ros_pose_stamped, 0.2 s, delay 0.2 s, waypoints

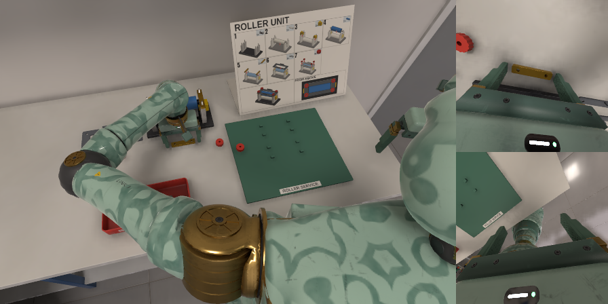R 350 -177 1067, 0 0 -100, -9 -100 0, 110. L 464 406 875, -1 0 -100, -29 96 0, 95. Base. Camera -5 225 1584, 52 3 -85, 7 -100 0
right_pose: {position: {x: 0.3501, y: -0.1767, z: 1.0675}, orientation: {x: -0.999, y: 0.043, z: 0.002, w: 0.002}}
right_gripper: {position: 0.1100}
left_pose: {position: {x: 0.4643, y: 0.4057, z: 0.8747}, orientation: {x: 0.148, y: -0.989, z: 0.000, w: 0.003}}
left_gripper: {position: 0.0946}
base: {forward: 0.0000, left: 0.0000, turn_left: 0.000}

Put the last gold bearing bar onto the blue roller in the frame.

right_pose: {position: {x: 0.3510, y: -0.1763, z: 1.0675}, orientation: {x: -0.999, y: 0.036, z: 0.002, w: 0.001}}
left_pose: {position: {x: 0.4641, y: 0.4061, z: 0.8790}, orientation: {x: 0.146, y: -0.989, z: 0.001, w: 0.003}}
left_gripper: {position: 0.0695}
base: {forward: 0.0002, left: -0.0004, turn_left: -0.001}
